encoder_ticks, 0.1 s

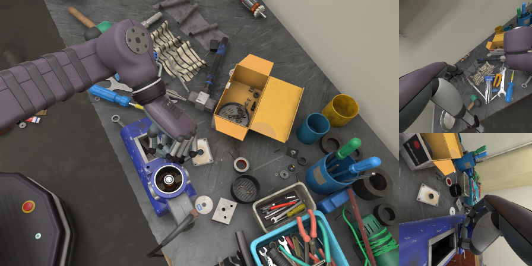R joints -26 56 -13 61 -58 88 67, 697 -206 104, -40 -42 -82, 68 -73 4, 0, tips 16 31 121, 17 49 123, 7 36 67, -9 35 59, -23 35 52. L joints -21 11 6 81 -36 63 29, 611 175 333, 0 0 -100, -100 0 0, 114, tips 15 24 137, 21 -109 141, 4 -109 140, -13 -110 136, -28 -111 118. Torso joints 277. Camera 622 -392 690, 26 33 -91, 87 -49 7
1752,2686,1899,2743,1393,3052,2810,0,16,31,121,17,49,123,7,36,67,-9,35,59,-23,35,52,1815,2174,2116,2974,1636,2769,2377,114,15,24,137,21,-109,141,4,-109,140,-13,-110,136,-28,-111,118,277

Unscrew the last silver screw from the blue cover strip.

1734,2587,1907,2931,1314,2905,2798,0,17,35,119,19,38,118,7,37,66,-9,36,58,-23,35,52,1815,2174,2116,2975,1636,2768,2377,114,15,24,137,21,-109,141,4,-109,140,-13,-110,136,-28,-111,118,278
